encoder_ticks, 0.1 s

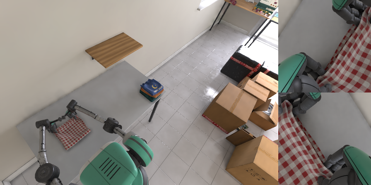R joints 80 4 -35 44 35 -88 0, 683 -99 30, -34 -13 -93, 87 33 -37, 0, tips 17 41 123, 21 56 125, 4 57 125, -12 52 122, -28 54 109. L joints 99 6 -88 34 85 -72 5, 690 69 33, -34 14 -93, -86 37 37, 0, tips 16 -41 123, 21 -56 125, 4 -55 124, -13 -51 121, -27 -54 109. Torso joints 163. Base. Camera 1 42 1225, 32 -51 -80, -75 -65 11
2961,2093,1647,2548,2443,1051,2050,0,17,41,123,21,56,125,4,57,125,-12,52,122,-28,54,109,3175,2115,1049,2435,3012,1230,2107,0,16,-41,123,21,-56,125,4,-55,124,-13,-51,121,-27,-54,109,163,0,0,2048

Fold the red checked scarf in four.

2965,2091,1647,2539,2442,1055,2046,1,16,45,121,21,53,123,4,56,125,-12,52,122,-28,55,109,3174,2111,1049,2427,3011,1231,2100,0,16,-44,121,21,-54,124,4,-55,124,-13,-51,122,-27,-54,109,163,0,0,2048
